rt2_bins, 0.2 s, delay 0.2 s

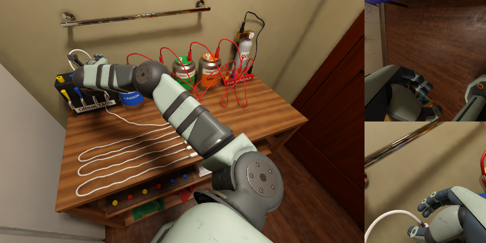R 780 -286 262, 100 1 -9, 0 -100 -4, 26, tips 13 20 105, 20 59 105, 5 59 105, -8 34 56. L 127 451 243, -6 -59 -81, 76 -55 35, 27, tips 13 -20 104, 20 -59 105, 5 -59 106, -8 -34 55. Base. Head -51 50. Camera 103 -59 583, 41 -50 -77, -77 -64 0

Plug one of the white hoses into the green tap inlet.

0 116 128 127 128 128 128 172 128 128 128 128 128 128 128 128 128 128 128 128 128 128 128 128 128 128 169 128 128 128 128 128 128 128 128 128 128 128 128 128 128 128 128 128
